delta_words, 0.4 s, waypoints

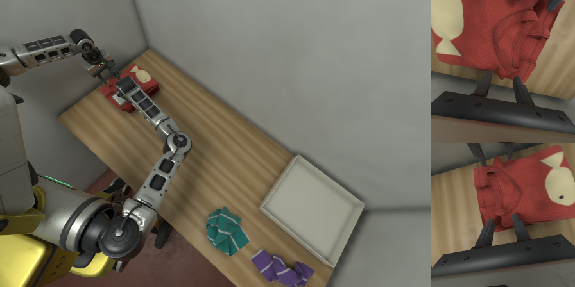R -344 787 500, -35 88 33, 65 -3 76, 38. L -440 778 600, 2 100 3, -64 4 -77, 45. Base. Camera 1653, 7 94 35, 100 -8 0

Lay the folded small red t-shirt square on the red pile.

R right 1 down 16 away 1 L down 20 near 2 B500500500
